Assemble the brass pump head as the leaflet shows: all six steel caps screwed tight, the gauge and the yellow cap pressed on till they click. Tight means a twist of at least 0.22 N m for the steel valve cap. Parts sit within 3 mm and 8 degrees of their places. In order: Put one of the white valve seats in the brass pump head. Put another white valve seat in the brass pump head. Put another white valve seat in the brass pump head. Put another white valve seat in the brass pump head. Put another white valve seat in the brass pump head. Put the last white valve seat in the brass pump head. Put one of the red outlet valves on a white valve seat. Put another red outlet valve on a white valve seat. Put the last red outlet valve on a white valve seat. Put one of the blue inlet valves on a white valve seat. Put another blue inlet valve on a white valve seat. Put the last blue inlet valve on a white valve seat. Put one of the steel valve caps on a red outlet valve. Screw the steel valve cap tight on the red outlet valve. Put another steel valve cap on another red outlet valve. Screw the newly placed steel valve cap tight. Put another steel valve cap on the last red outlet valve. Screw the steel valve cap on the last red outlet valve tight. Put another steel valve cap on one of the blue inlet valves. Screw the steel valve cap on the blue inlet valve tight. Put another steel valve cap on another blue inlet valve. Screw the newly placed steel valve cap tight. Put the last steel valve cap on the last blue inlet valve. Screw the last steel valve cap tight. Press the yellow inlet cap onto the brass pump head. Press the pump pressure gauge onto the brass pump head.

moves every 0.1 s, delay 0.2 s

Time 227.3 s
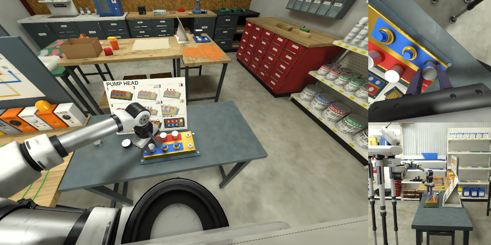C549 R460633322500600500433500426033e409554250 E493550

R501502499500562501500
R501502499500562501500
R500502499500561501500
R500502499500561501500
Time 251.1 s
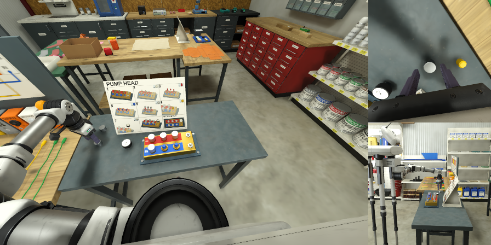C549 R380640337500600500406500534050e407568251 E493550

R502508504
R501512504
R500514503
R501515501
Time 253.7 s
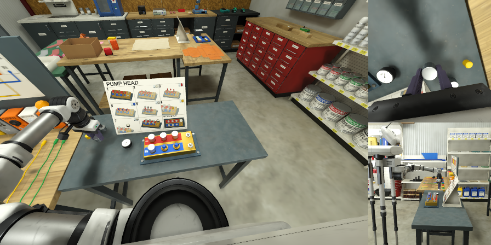C549 R393634336500600501400500499033e407562248 E493550

R554492492500467499500
R554492492500467499500
R555492492500467499500
R555492492500467499500
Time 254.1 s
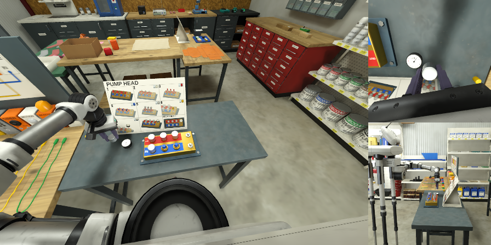C549 R416629333500600500412500453033e409555244 E493550

R555492492500467499500
R555492492500466499500e503491507
R555491492500466499500e500500509
R555492492500467499500e498506514
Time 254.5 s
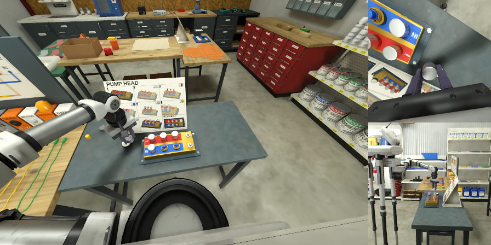C549 R439626329500600500445500417033e411548246 E493550

R555492492500467499500e499504519
R554493493500467499500e503495524
R549497493500470499500e506488525
R542503494500474499500e504497526
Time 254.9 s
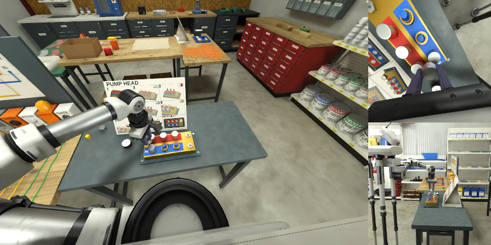C549 R462622326500600500490500401033e411548253 E493550

R527510496500482499500e498515521
R512514498500491499500e497518513
R504510499e499508505
R501503500500499500500e500502502
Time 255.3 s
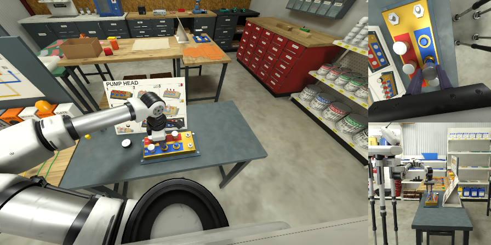C549 R474626324500600500517500401033e411550261 E493550

hold
hold
R500502500
R500505500
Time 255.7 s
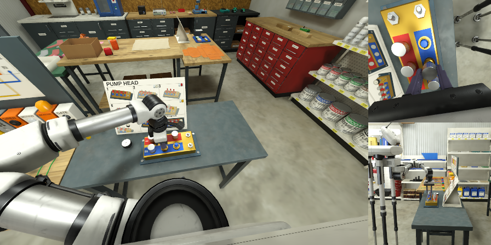C549 R475627324500600500518500402033e411551262 E493550

R500508500
R499510500
R500511500
R500511500500502500500
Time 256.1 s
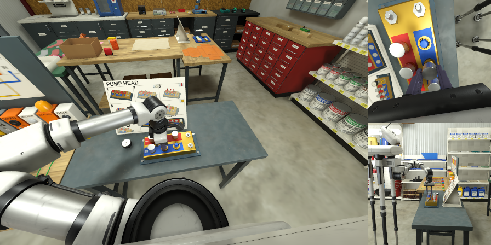C549 R475630324500600500518500402033e411552263 E493550

R500508500500512500500
R500505500500526500500
R500503500500542501500
R500503500500554501500
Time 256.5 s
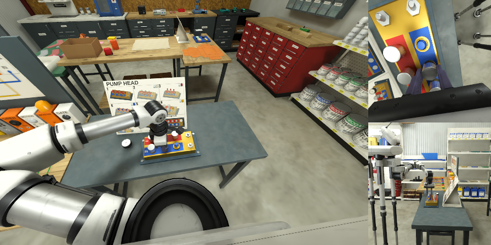C549 R475633324500600500499500400033e410554264 E493550

R500503500500560500500
R500503500500561500500
R500503499500562501500e498512501
R500503499499562501500
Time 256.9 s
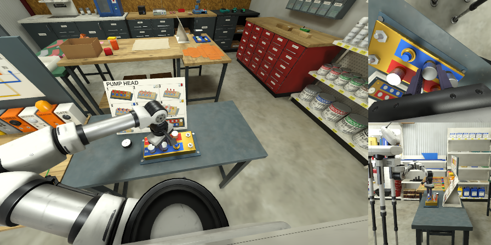C549 R475633324500600500426500433033e410557264 E493550

R500503499499562501500
R500503499499561500500
R500503499499561501500
R500503499499562501500
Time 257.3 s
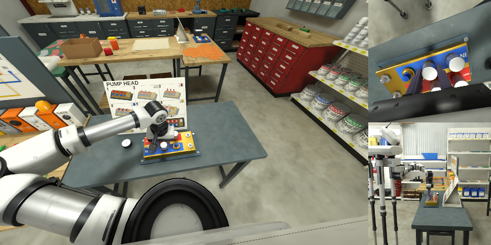C549 R475633324500600500401500516033e409561264 E493550

R500503499499562501500
R500503499500561500500e499508499
R500503499500561500500
R500503499499562501500
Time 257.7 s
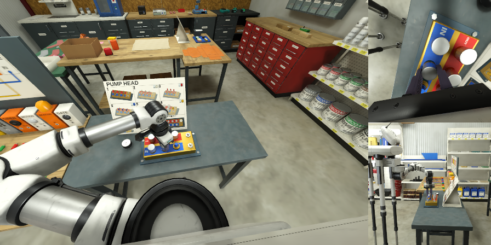C549 R475633324500600500450500587033e408563264 E493550

R500503499499562501500e498507500
R500503499500562501500
R500503499499561500500
R500503499499561500500
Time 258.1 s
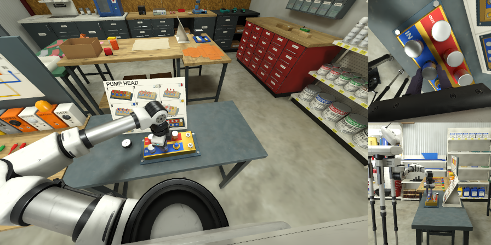C549 R475633324499600500537500593033e408565264 E493550

R499503499499562501500
R499502499499562501500
R499502499499561501500
R500503499499559501511e498508500
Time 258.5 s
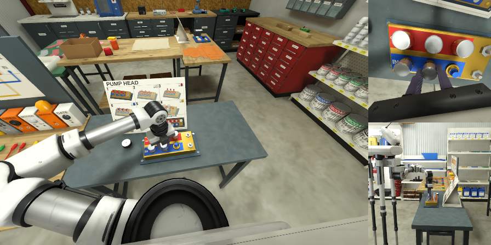C549 R475633324500600500596500529033e408566264 E493550

R500503499500549501500
R499503499500534501500
R499503499499508501500
R500501500500482500500
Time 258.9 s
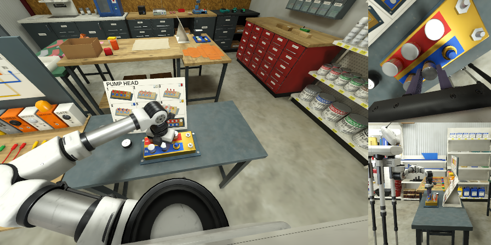C549 R475634324500600501592500461043e408569263 E493550

R500499500500459500500
R500499500500445500500
R500500500500440500500
R500500500500439500500
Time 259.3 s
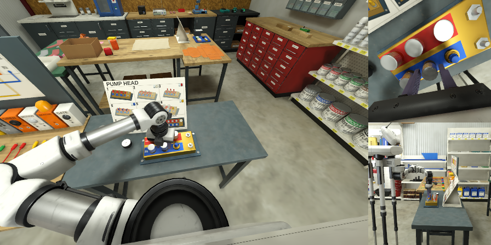C549 R475634324499600500600501510044e408567264 E493550

R500499500500439500500e500499501
R500499500501439500500
R500499500501439500500
R500499500500439499500
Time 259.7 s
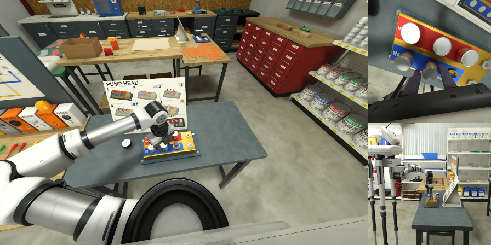C549 R475634324499600500555501584044e408566264 E493550

R500500500500439499500
R500500500500439500500
R501500500501439500500
R500500501501439500500
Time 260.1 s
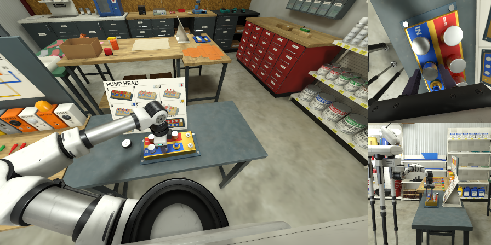C549 R475634324499600499469501595044e408564264 E493550

R500500500500439500500
R500500500500439499500e501496499
R500500500501439499500
R500500500501439500500
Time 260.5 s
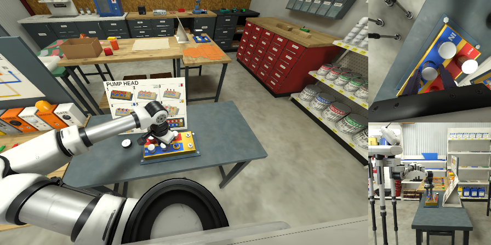C549 R475633324500600499406500535044e409561264 E493550

R500500500500439500500e501495501
R500500500500439500500
R500500500500439500500
R500500500500439500500
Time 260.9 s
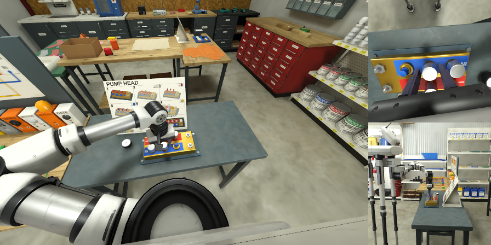C549 R475634324500600500414500448044e409558264 E493550

R500500500500439499500
R500500500501441499500
R500500500500452500500e501495500
R500500500500465500478
